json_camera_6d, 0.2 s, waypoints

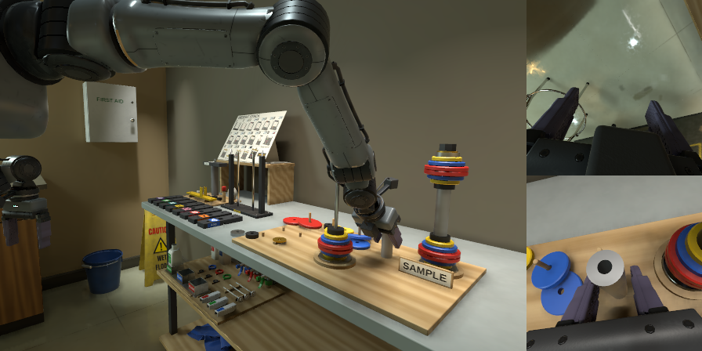R 325 166 754, 53 65 54, 65 10 -76, 44. L -660 186 808, -1 99 12, 99 3 -15, 94. Base. Camera 309, 1 -99 -12
{"right": {"position": [0.325, 0.166, 0.754], "rotation": [0.546, -0.751, 0.371, 0.648, 0.098, -0.755], "gripper": 0.044}, "left": {"position": [-0.660, 0.186, 0.808], "rotation": [0.156, -0.113, 0.981, 0.988, 0.030, -0.154], "gripper": 0.094}, "base": [0.000, 0.000, 0.000]}

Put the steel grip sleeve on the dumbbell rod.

{"right": {"position": [0.325, 0.166, 0.754], "rotation": [0.546, -0.751, 0.372, 0.648, 0.097, -0.755], "gripper": 0.004}, "left": {"position": [-0.660, 0.186, 0.808], "rotation": [0.156, -0.113, 0.981, 0.988, 0.029, -0.154], "gripper": 0.094}, "base": [0.000, 0.000, 0.000]}
